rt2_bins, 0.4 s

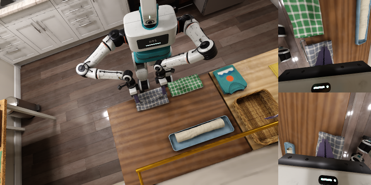R 430 -186 874, 42 6 -91, -90 -12 -42, 2. L 400 28 876, 42 6 -91, 90 13 42, 2. Base. Camera 785 -66 1976, -36 -8 -93, 14 98 -14

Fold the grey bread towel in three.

0 113 125 103 128 128 128 255 111 125 102 128 128 128 253 128 128 128
